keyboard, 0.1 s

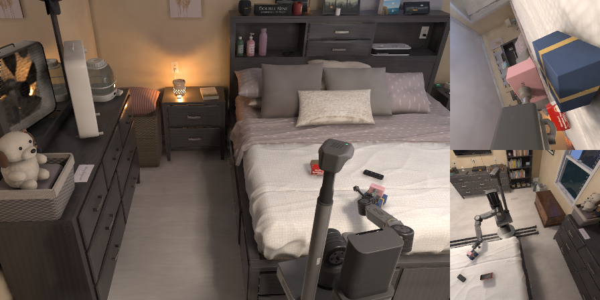R 856 1309 1735, 57 8 81, -17 99 2, 0. Base. Camera 1406, 0 52 86, 100 -1 0

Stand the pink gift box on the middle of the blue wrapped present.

> f5
